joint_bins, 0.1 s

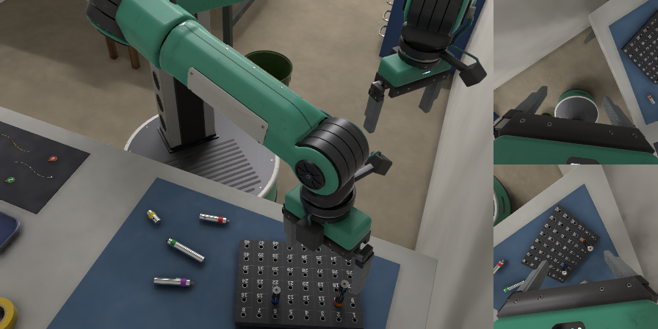R joints 101 2 -127 32 -53 74 95, 841 -106 118, 12 4 -99, 94 32 13, 110. L joints 96 27 -86 79 94 -97 52, 680 137 179, 0 0 -100, 0 -100 0, 110. Torso joints 551. Camera 1106 -371 729, -59 30 -75, 44 90 1

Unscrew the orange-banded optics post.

127 130 134 134 121 126 133 255 128 128 128 128 128 128 128 255 129
